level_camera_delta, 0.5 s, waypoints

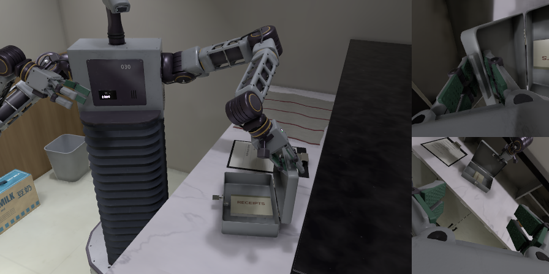R -373 382 912, 87 47 -11, 4 -29 -95, 112. L 253 520 764, 65 76 -5, -76 65 6, 22. Camera 1638, 1 49 87, 100 -1 0

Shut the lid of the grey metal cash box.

R500500500500500500501 L428511504500500486512
